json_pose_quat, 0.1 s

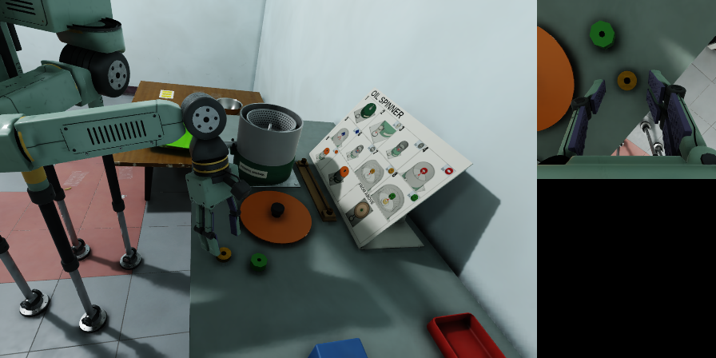R 617 -265 59, 26 -17 -95, -55 -84 0, 56. Base. Camera 679 -647 505, 1 80 -59, 98 12 17
{"arm": {"position": [0.617, -0.265, 0.059], "rotation": [0.045, 0.946, -0.283, 0.149], "gripper": 0.056}, "base": [0.000, 0.000, 0.000]}

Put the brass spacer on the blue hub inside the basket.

{"arm": {"position": [0.617, -0.266, 0.053], "rotation": [0.046, 0.944, -0.292, 0.148]}}
